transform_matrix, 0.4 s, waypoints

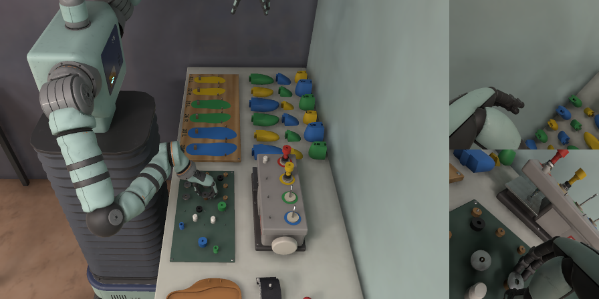R 338 -176 871, 0 -1 -100, 98 -17 0, 21, tips 13 20 105, 20 54 105, 5 53 106. L 471 143 1347, 0 0 -100, -100 0 0, 81, tips 13 10 103, 18 -89 104, 3 -90 105. Base. Camera 411 -997 1873, -1 72 -70, 100 1 0
right matrix: 0.174 0.985 0.000 0.338 0.985 -0.174 -0.007 -0.176 -0.007 0.001 -1.000 0.871; gripper: 0.021; thumb: 0.013 0.020 0.105; index: 0.020 0.054 0.105; middle: 0.005 0.053 0.106
left matrix: 0.001 -1.000 -0.002 0.471 -1.000 -0.001 -0.001 0.143 0.001 0.002 -1.000 1.347; gripper: 0.081; thumb: 0.013 0.010 0.103; index: 0.018 -0.089 0.104; middle: 0.003 -0.090 0.105
base: 0.000 0.000 0.000

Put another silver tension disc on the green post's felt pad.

right matrix: 0.174 0.985 0.000 0.384 0.985 -0.174 -0.008 -0.191 -0.008 0.001 -1.000 0.936; gripper: 0.005; thumb: 0.013 0.027 0.103; index: 0.019 0.053 0.105; middle: 0.005 0.050 0.104
left matrix: 0.001 -1.000 -0.002 0.471 -1.000 -0.001 0.000 0.143 0.000 0.002 -1.000 1.347
